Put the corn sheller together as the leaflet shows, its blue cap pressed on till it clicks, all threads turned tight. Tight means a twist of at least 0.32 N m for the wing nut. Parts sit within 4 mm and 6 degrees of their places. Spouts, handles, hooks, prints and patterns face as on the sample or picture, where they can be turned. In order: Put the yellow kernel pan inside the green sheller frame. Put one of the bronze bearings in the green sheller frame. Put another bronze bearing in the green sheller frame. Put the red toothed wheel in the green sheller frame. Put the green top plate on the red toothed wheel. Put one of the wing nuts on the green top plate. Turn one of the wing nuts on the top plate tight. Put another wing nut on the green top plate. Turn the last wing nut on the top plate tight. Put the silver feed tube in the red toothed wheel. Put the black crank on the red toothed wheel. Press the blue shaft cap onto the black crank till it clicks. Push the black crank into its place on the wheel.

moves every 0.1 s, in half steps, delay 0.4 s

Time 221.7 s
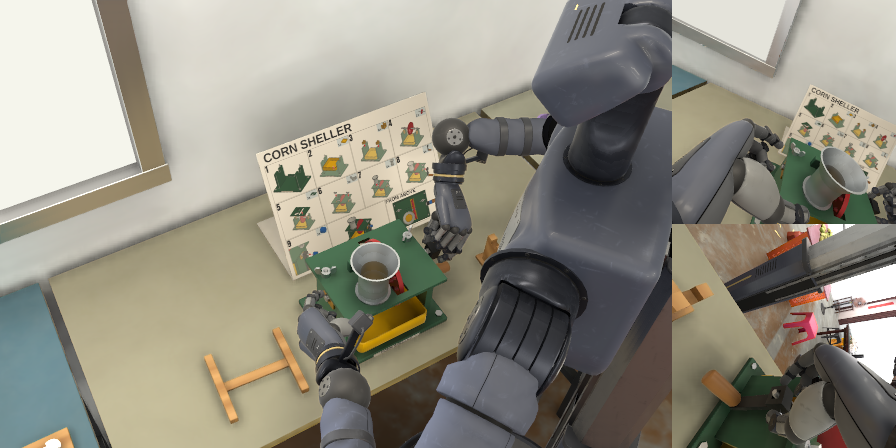C550 R552787478456588479550504414023t515520624i515573625m506543574r491540566l479539559e634738508 L505759424544550575586501449053t514500625i515406626m506456574r490459566l479461560e511719298

Rt500503499i500496499m500500499r500500499l500500499
Rt501509497i502491497m500500497r500500497l500500498
Rt501513497i502487496l501500497
Rm500500497r500500497
Rt501513497i501488497m500500497r500500497l501501497
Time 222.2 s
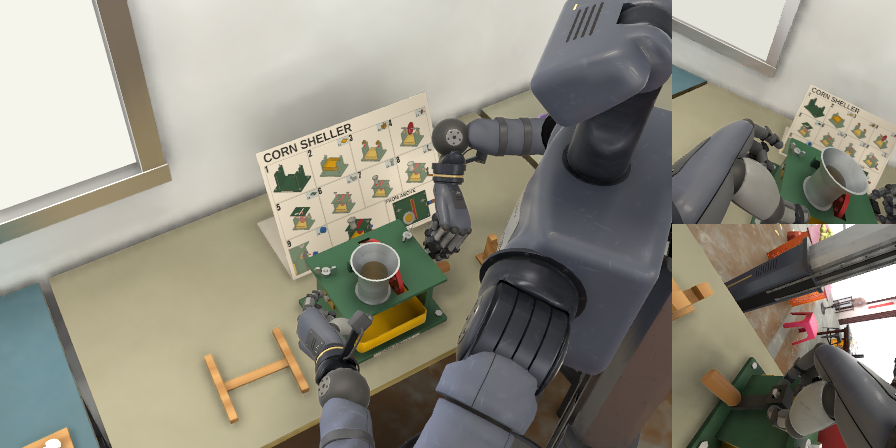C550 R552787478456587479550504414013t515526624i515566625m506543575r490540566l479539560e634738508 L505759424544550575586501449053t514500625i515406626m506456574r490459566l479461560e511719298

Rm500500497
Rm500500497r500500497l500500498
Ri502488496m500500497r500501497l500500498
R498498499496500499500
R496498499491500496500m500500497r500501498l500501498
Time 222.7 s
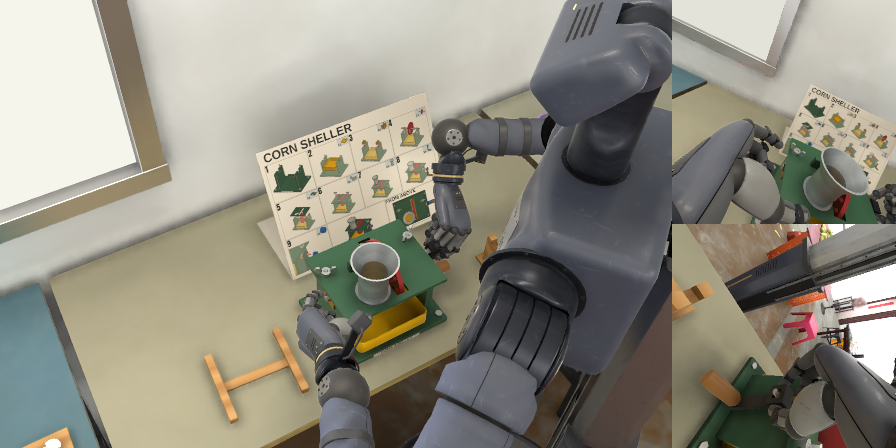C550 R552787478456587479550504414011t515528624i516564625m507544570r490540562l479539556e634738508 L505759424544550575586501449053t514500625i515406626m506456574r490459566l479461560e511719298

R491500498488500493500
R491500498488500493500m500500497r500501498l500501498
R491500498490500494500
R493500498490500494500
Rm500501499r499501499l500501499
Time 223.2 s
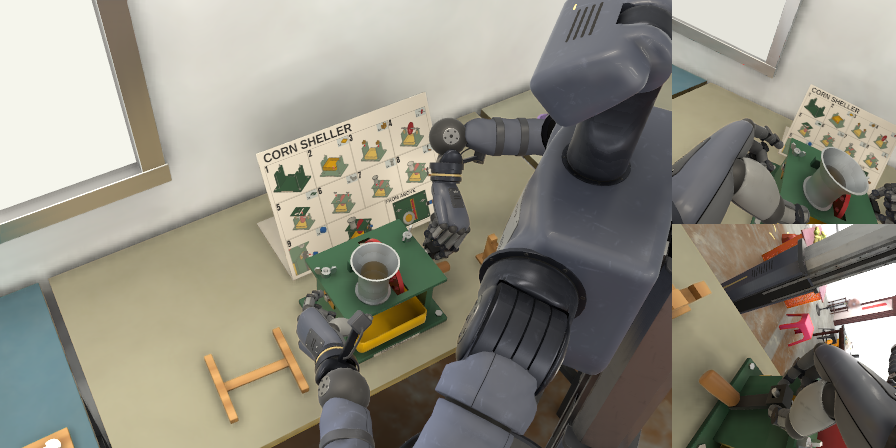C550 R551787478458587475550499413011t515528624i516564625m507544566r490541558l479540553e633738508 L505759424544550575586501449053t514500625i515406626m506456574r490459566l479461560e511719298

R498500499
hold
hold
Rt500506499i500494499
Rt500501500i500500501
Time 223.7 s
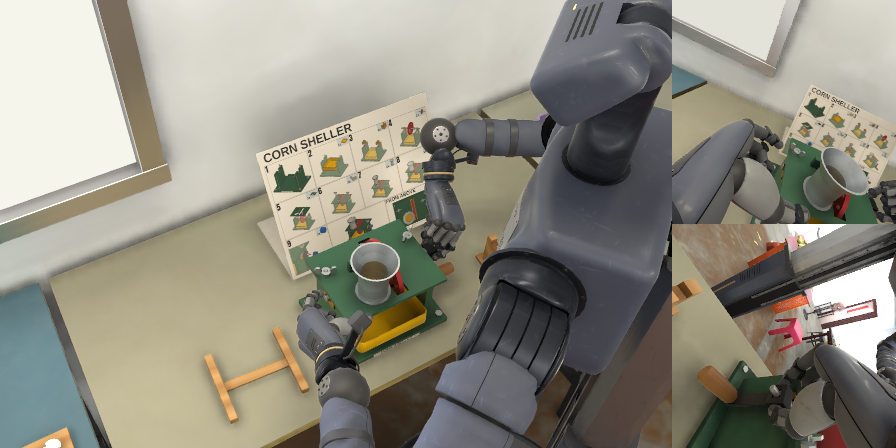C550 R550787477462587468550490414011t515528624i516564625m507545563r490542556l478542551e629740508 L505759424544550575586501449053t514500625i515406626m506456574r490459566l479461560e511719298

Rt500499500i500502500
Rt500497500i500502500
Rt500496500i500503499
Rt500492500i500508500m500499503r500499502l500499501
Rt500492500i500509500m500499506r500498506l501498505
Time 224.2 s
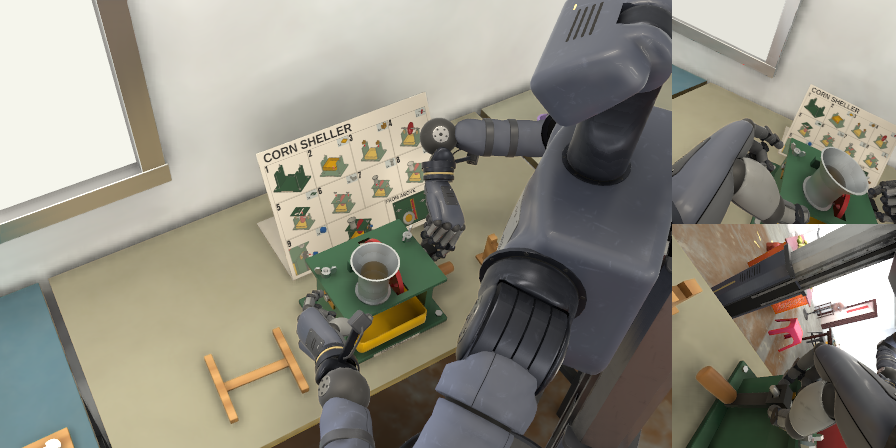C550 R550787477462587468550490414013t515527624i516565626m507545563r490542556l478542551e629740508 L505759424544550575586501449053t514500625i515406626m506456574r490459566l479461560e511719298

Rr500499505l500499504
Rm500500506l501498504
Rm500500506r500500502l501499504
Rr500500502l501499504
Rr500500502
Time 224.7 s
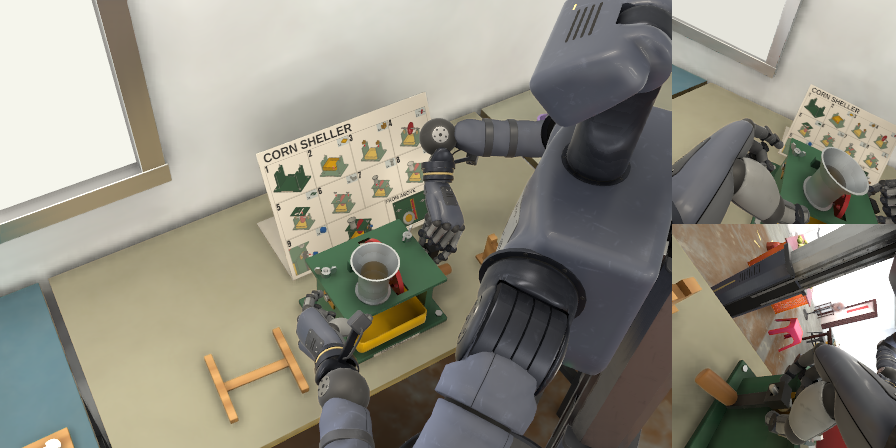C550 R549787477462587468550490414026t515518624i516575625m507544568r490540560l478540554e629740508 L505759424544550575586501449053t514500625i515406626m506456574r490459566l479461560e511719298

Rr500500502
Rr500500502l500500501
Rr500500502
R505494503r500500502
R512486507
R520474514
R526464520e523478511
